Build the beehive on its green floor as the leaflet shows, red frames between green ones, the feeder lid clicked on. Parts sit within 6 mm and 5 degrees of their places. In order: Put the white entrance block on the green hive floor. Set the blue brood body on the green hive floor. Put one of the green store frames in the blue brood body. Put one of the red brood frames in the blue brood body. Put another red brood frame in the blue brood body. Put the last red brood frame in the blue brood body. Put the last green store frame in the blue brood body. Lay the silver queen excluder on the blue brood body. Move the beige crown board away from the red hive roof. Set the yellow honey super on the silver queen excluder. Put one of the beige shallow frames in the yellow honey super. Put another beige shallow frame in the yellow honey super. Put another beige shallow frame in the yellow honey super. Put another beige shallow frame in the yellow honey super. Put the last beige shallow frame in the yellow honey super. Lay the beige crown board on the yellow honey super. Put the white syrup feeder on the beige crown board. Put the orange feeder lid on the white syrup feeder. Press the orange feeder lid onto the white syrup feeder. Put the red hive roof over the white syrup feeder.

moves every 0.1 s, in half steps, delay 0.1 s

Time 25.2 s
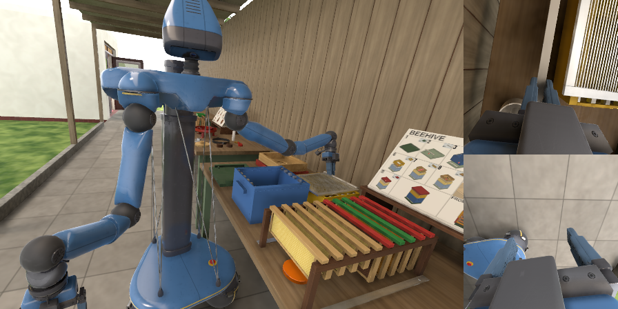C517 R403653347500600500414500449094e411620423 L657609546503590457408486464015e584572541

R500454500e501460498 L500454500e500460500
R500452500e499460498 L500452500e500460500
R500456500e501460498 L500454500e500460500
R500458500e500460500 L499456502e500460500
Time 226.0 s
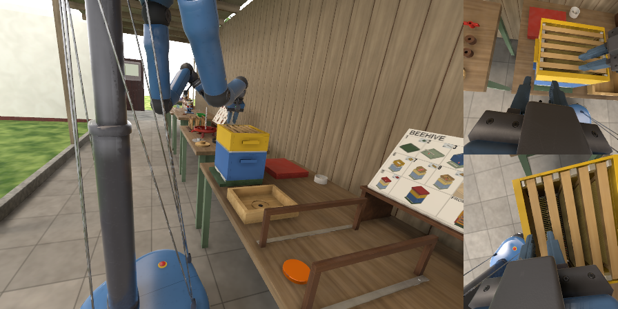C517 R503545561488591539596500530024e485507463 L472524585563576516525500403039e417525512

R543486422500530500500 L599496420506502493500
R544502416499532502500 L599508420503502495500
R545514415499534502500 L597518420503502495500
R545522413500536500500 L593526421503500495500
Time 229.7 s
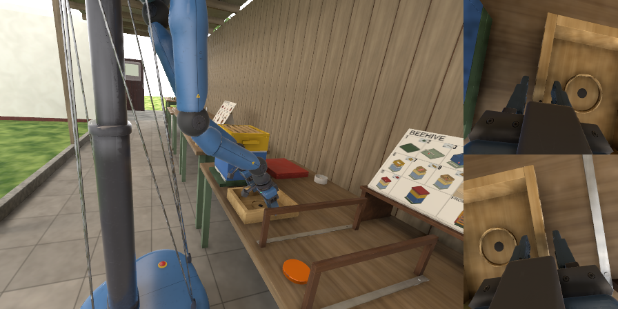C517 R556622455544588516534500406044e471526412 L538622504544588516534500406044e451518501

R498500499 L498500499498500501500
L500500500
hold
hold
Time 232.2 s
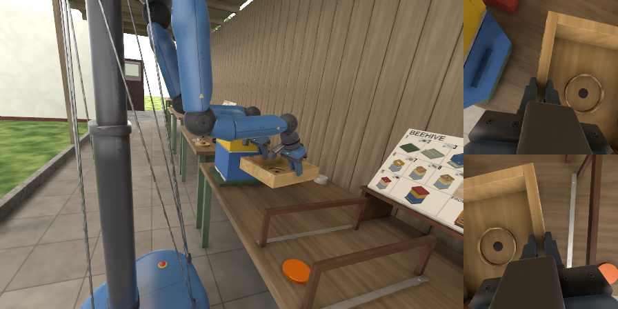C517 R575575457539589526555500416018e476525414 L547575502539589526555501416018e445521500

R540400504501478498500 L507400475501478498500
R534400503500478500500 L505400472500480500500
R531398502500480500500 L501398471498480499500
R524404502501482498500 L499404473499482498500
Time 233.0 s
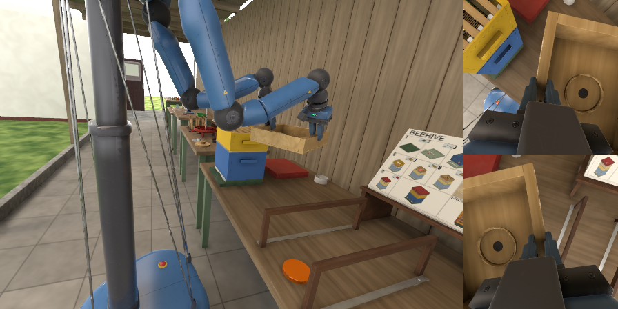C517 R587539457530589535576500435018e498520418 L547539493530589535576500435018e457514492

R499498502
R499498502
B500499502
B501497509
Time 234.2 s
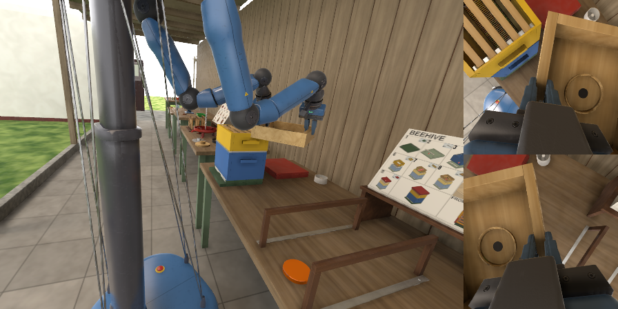C517 R589539487522589541589500454018e511520427 L542539512521589541589500454018e455514491

B507474574
B507473577
B507473578
B508473579
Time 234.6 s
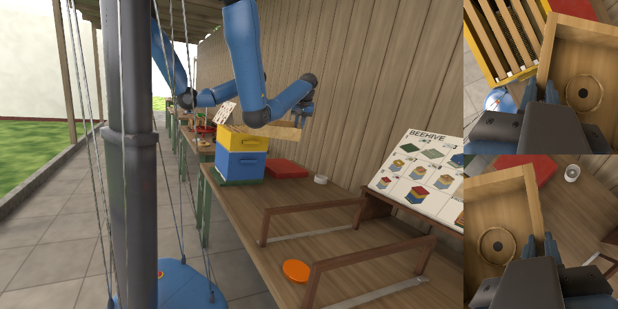C517 R583539519510589545598500478018e524520443 L531538531510589545598500479018e452514488

B508473579
B507474577
B507475575
B507476571
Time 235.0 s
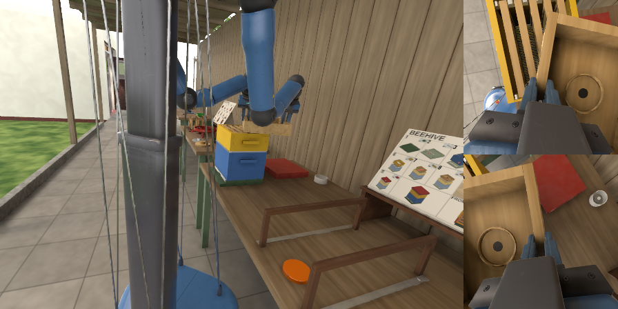C517 R572539544500589546600500500018e530520455 L519539545500589546600500500018e451514486

B506477565
B505479559
B504482553
B504485546
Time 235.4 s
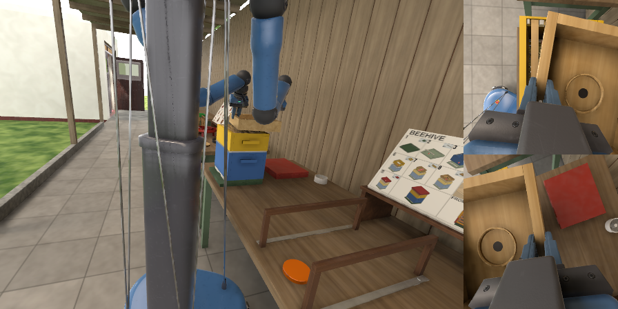C517 R556539566490589545598500521018e534520472 L504539555490589545598500521018e450514483

B503487538
B502490529
B501493520
B501497510
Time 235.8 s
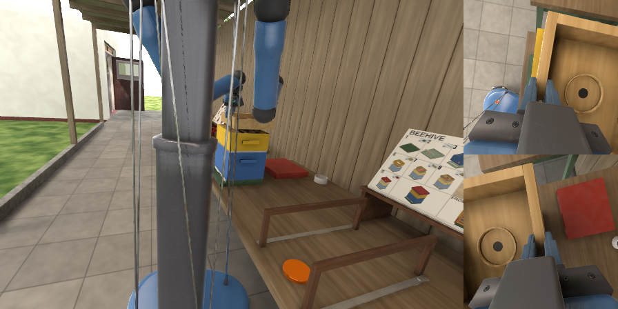C517 R548539575486589544595500530018e535520479 L497539559486589544595500530018e450514482

hold
hold
hold
hold
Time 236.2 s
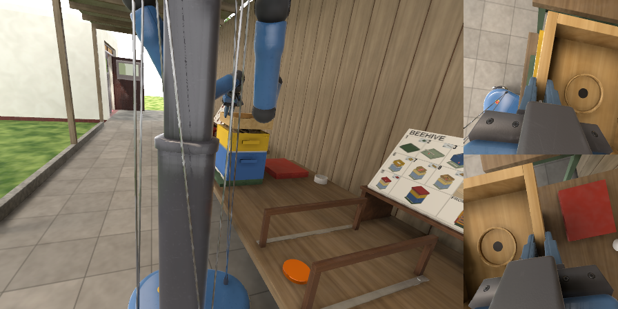C517 R547539575486589544595500531018e535520479 L496538559486589544595500531018e450514482

hold
hold
R488512508500498500500 L489512505500498500500
R478526517500496500500 L480524510500496500500
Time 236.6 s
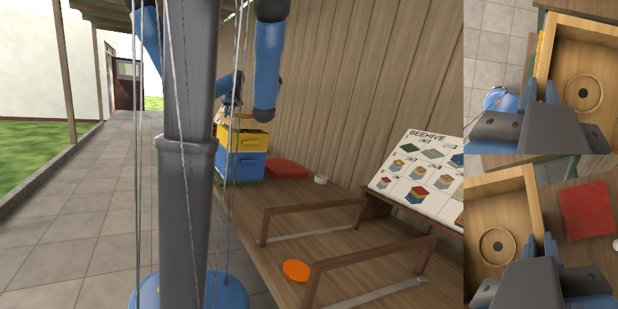C517 R546540575486589544595500531018e534520479 L496540559485589544595500531018e449515482

R483526513 L484524509
R493518504 L495516504
R499512498 L499512498
R501508498 L501508498
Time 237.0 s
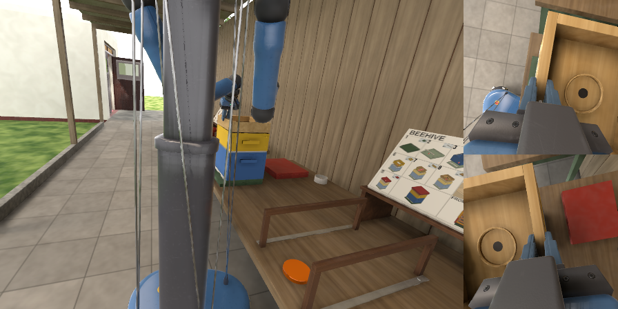C517 R544545578485589544595500532018e534520479 L493544561485589544595500532018e448515481

hold
hold
hold
hold
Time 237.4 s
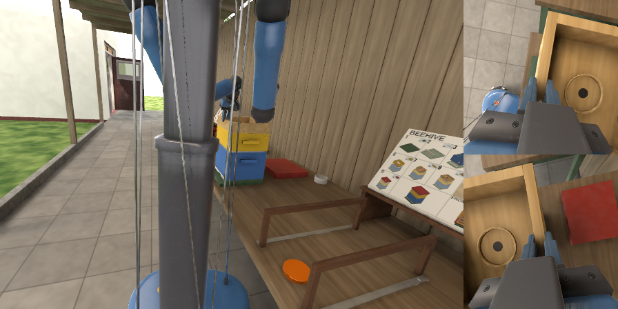C517 R544545577485588544595500532018e533520479 L494545561485588544595500533018e448515481

R500500500500500500518 L500500500500500500518
hold
hold
hold
hold
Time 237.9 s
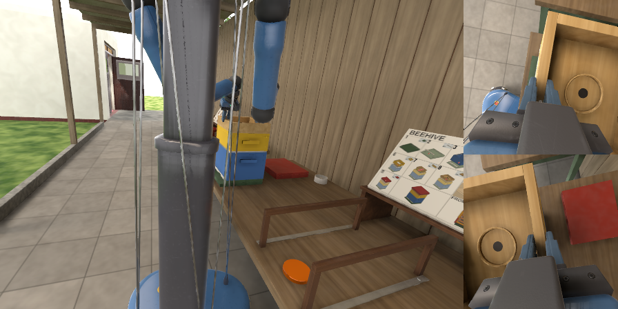C517 R544545577485588544595500532028e534520479 L494545561485588544595500532018e448515481

hold
R499490498 L499490498
R499470498 L499470498
R500458500 L500458500
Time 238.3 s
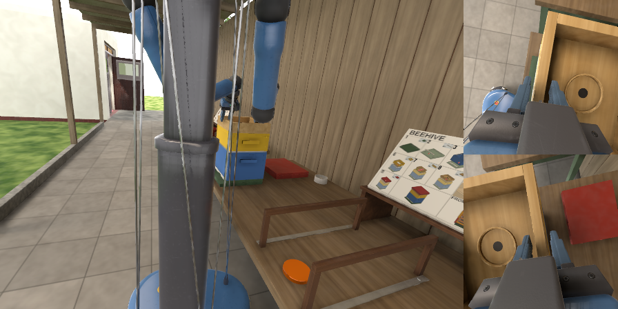C517 R544544577485589544595500532036e534520479 L494544561485589544595500532036e448515481

R500460500 L500460500
R498472501 L498472501
L500488500
R500496500 L500496500
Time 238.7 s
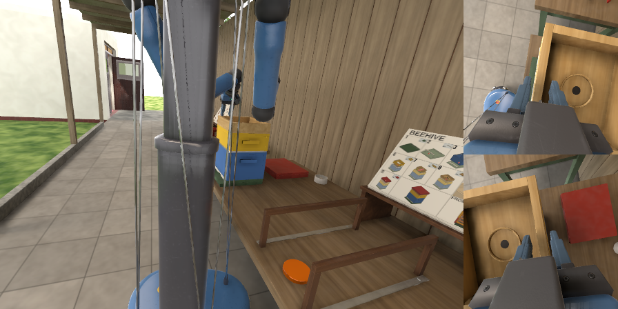C517 R544536577485588544595500532036e534519482 L493536561485589544595500532036e450514483

hold
hold
hold
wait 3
R515466500500508500540 L498490501502502499500
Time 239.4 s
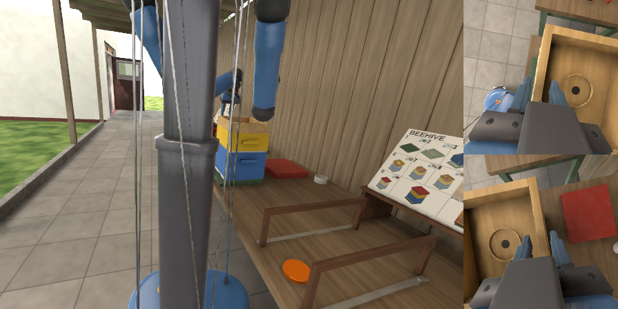C517 R544536577485588544595500532036e534519482 L494536561485589544595500533036e450514483

R536434502500520500540 L496478499502506499500
R573430505502536501540 L492470494503512497500
R607444508502550501540 L488468489507518496500
R629458505502554499540 L483470486507520496500
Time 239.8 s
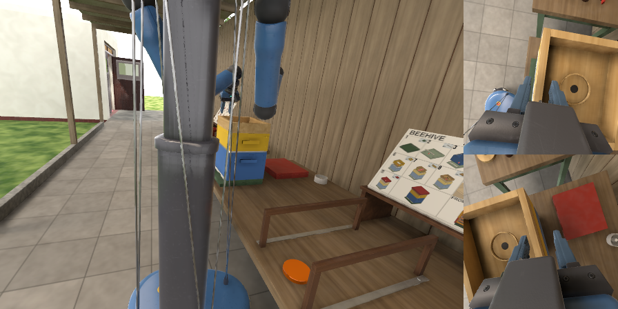C517 R556524578494588547599500512061e539516488 L492531560489588547597498526036e447516481

R635472504502554499500 L480474483508518498500
R636484501502550499500 L477480480508518498500
R637492499499548498500 L476484476506518498500
R637496497499544498500 L474488475506518500500
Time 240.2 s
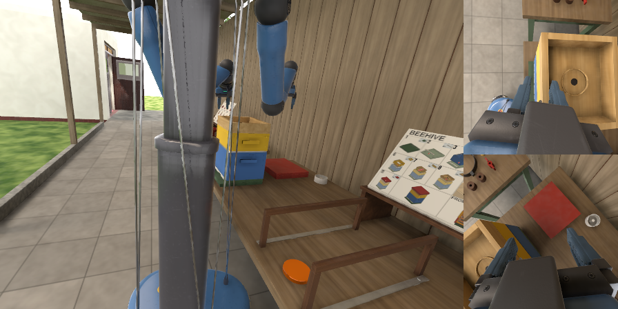C517 R586518579513587547596501473094e549511493 L488526556499585553599494511036e441519476

R634500495500540500500 L471492473507516502500
R636504493498536501500 L469496472507514502500
R636508493498534499500 L466500469507514502500
R633510491498532501500 L465502467507514502500
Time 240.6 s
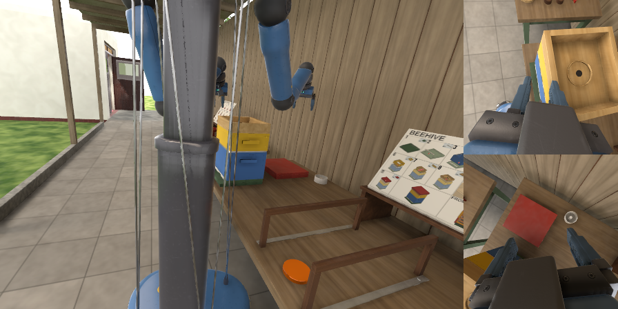C517 R616519578525588540584500446094e561503497 L481524550505582557600495498036e432523468

R633512490496528501500 L464504465509514503500
R631514490496522501500 L462508463509512503500
R624514490497518503500 L462512463507510504500
R600512491497514503500 L467512468506508505500
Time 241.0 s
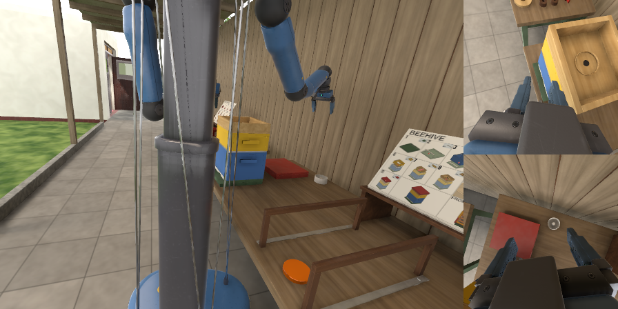C517 R645522576531590532571500430094e576489501 L473526542509578561599498488036e422525456

R571510491496508501500 L476510476505504503500
R536506495 L486506488502502501500
R511502501
hold
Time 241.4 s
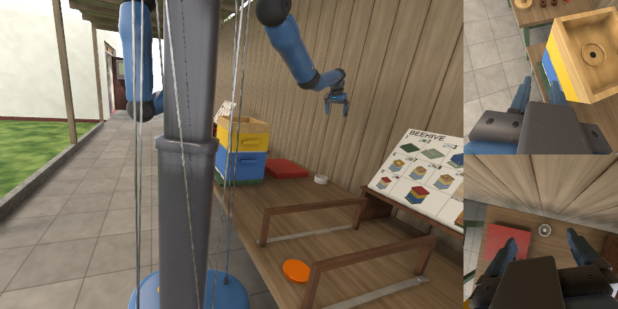C517 R658523574531591528567500426094e583481503 L468527537510577563599500485036e417526451

hold
R498500501
hold
R499502498 L499502498
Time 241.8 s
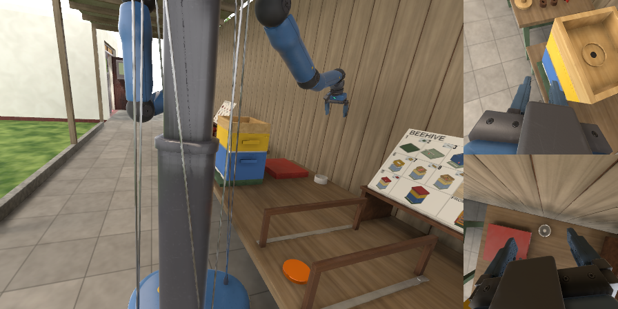C517 R658524574531591528568499426094e582481503 L468527538510577563599500485036e417526451

R499506498e500508500 L499506498e500506500
R500512500e500516500 L500514500e501516502
R500520500e500522500 L500520500e502522501
R500528500e500528500 L500526500e501528502
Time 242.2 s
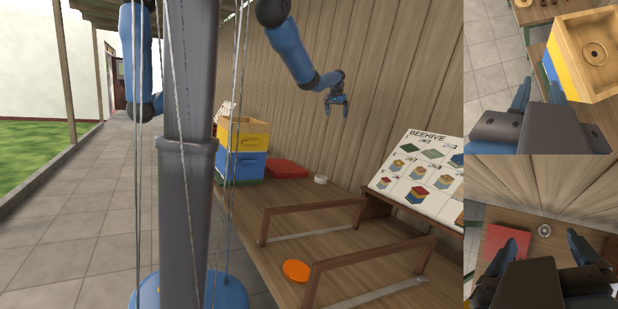C517 R658526574531591528568499426094e582484503 L468530537510577563599500485036e417529451

R500534500e500534500 L500534500e500534500
R500540500e500540500 L500540500e500540500
R500544500e500542500 L500544500e498542499
R500550500e499544498 L500552500e496542495
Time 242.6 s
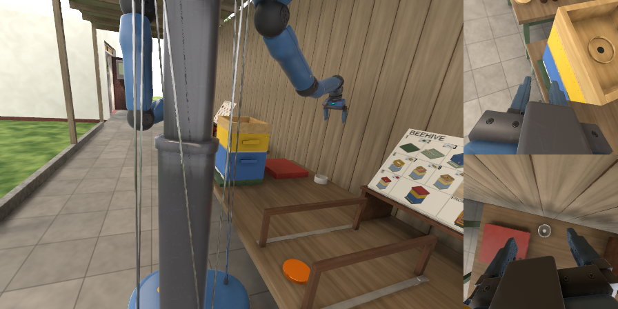C517 R658534574531591528568499426094e582493503 L468538538510577563599500485036e417537451

R500548500e499544498 L500548500e497542497
R498540501e500542500 L499540498e500542500
R498540501e500542500 L499540498e500542500
R500540500e500542500 L500542500e500542500
